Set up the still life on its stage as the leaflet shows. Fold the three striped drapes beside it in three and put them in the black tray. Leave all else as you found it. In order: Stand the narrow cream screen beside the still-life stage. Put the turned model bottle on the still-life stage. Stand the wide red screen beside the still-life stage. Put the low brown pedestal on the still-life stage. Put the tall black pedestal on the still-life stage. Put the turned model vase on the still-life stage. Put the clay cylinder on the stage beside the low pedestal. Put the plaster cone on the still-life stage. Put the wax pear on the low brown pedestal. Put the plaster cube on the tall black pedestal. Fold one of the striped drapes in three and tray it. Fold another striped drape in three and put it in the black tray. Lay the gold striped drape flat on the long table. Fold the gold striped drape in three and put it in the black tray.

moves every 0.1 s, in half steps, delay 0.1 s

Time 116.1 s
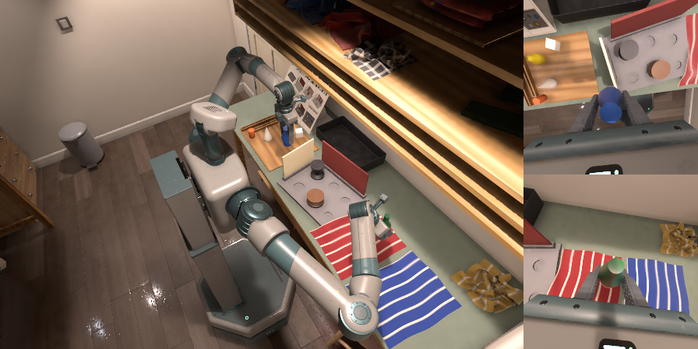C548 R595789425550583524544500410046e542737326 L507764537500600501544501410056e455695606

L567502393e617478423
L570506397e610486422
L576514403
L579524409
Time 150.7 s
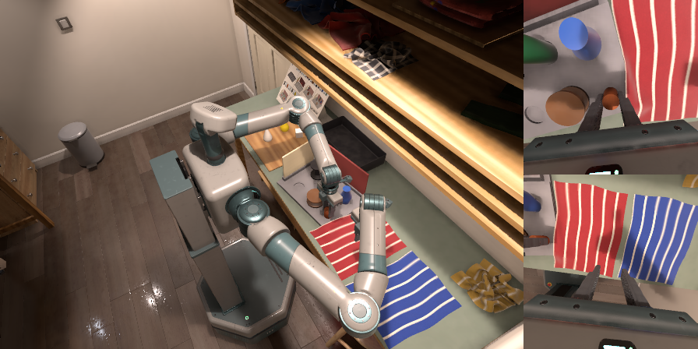C548 R569786405500600500544500410049e542728325 L546820468500600500544500410035e519727545

hold
hold
L497498501500500500519
hold
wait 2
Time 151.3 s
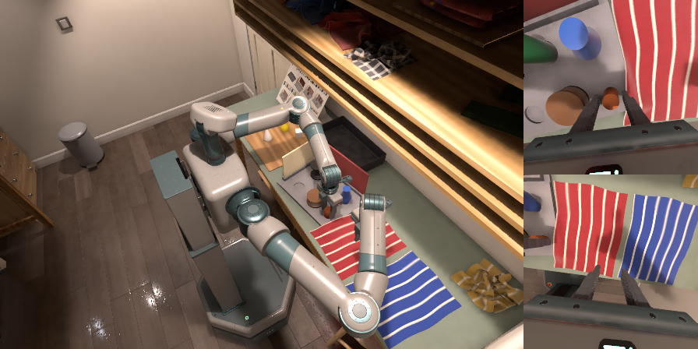C548 R569786405500600500544500410049e542728325 L546820468500600500544500410054e518727545

L498488499
L498474499
L498452499
L497432501
L495406504
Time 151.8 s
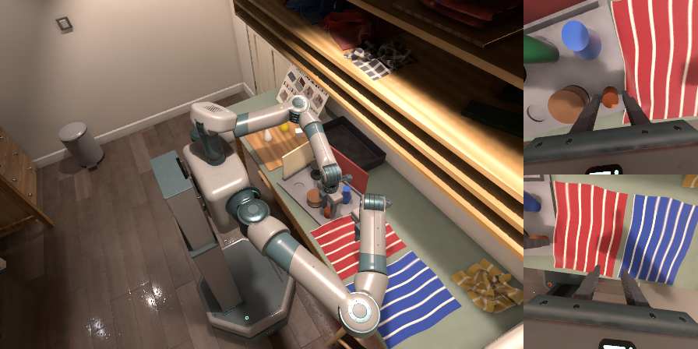C548 R569786405500600500544500410049e542728325 L546817468500600500544500410054e518725545

L492386509500502500503
L477380528500506500500e479422534
L462382552500510500500
L442396578500516500500
